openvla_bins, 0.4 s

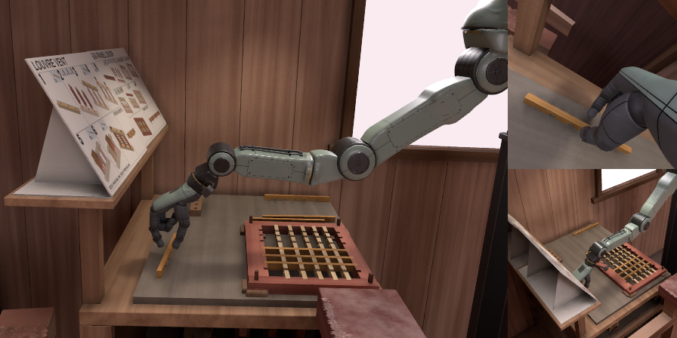R -224 189 1303, -7 96 26, -99 -10 8, 9, tips 20 36 149, 21 75 150, 8 53 90, -13 48 80. Base. Camera 592, 5 -97 -26

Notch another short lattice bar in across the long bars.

127 144 133 128 128 128 19 128 128 128 128 128 128 128 128 128 128 128 128 128 128 128
